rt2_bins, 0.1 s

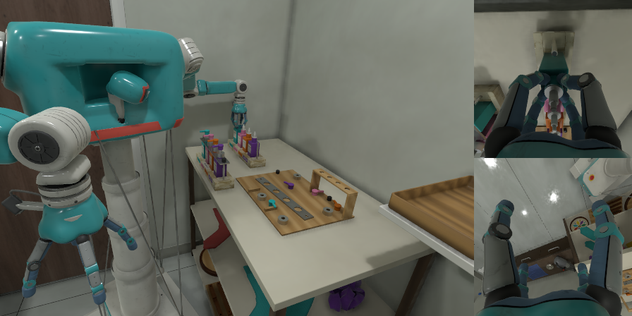R 485 -202 214, 0 0 -100, 0 100 0, 126, tips 0 -73 123, 72 0 123, 0 72 123, -72 0 123. L -170 704 140, 0 0 -100, -42 91 0, 19, tips 0 17 122, 15 0 123, 0 -16 123, -18 0 122. Base. Camera 867 -232 542, -68 62 -40, 66 75 4

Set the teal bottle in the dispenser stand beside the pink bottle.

0 128 128 128 128 128 128 0 128 128 128 128 128 128 128 128 128 128 128 128 128 128 125 128 128 128 246 128 128 128 128 128 128 128 128 128 128 128 128 128 128 128
